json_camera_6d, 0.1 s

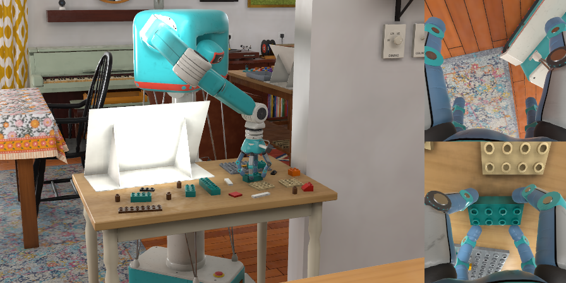R 141 110 2025, -1 98 22, -97 -6 23, 55, tips 0 -34 123, 34 0 123, 0 35 123, -35 0 123. L -95 209 2860, 5 98 17, 80 6 -59, 126, tips 0 73 123, 73 0 123, 0 -73 123, -73 0 123. Base. Camera 1339, 0 -97 -23
{"right": {"position": [0.141, 0.110, 2.025], "rotation": [-0.233, 0.214, -0.949, -0.972, -0.057, 0.226], "gripper": 0.055, "thumb": [0.000, -0.034, 0.123], "index": [0.034, 0.000, 0.123], "middle": [0.000, 0.035, 0.123], "ring": [-0.035, 0.000, 0.123]}, "left": {"position": [-0.095, 0.209, 2.860], "rotation": [0.593, -0.173, 0.787, 0.803, 0.061, -0.592], "gripper": 0.126, "thumb": [0.000, 0.073, 0.123], "index": [0.073, 0.000, 0.123], "middle": [0.000, -0.073, 0.123], "ring": [-0.073, 0.000, 0.123]}, "base": [0.000, 0.000, 0.000]}

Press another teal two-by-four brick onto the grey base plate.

{"right": {"position": [0.141, 0.110, 2.025], "rotation": [-0.234, 0.214, -0.948, -0.972, -0.056, 0.227], "gripper": 0.050, "thumb": [0.000, -0.029, 0.123], "index": [0.030, 0.000, 0.123], "middle": [0.000, 0.031, 0.123], "ring": [-0.031, 0.000, 0.123]}, "left": {"position": [-0.095, 0.209, 2.860], "rotation": [0.593, -0.172, 0.787, 0.803, 0.062, -0.592], "gripper": 0.126, "thumb": [0.000, 0.073, 0.123], "index": [0.073, 0.000, 0.123], "middle": [0.000, -0.073, 0.123], "ring": [-0.073, 0.000, 0.123]}, "base": [0.000, 0.000, 0.000]}
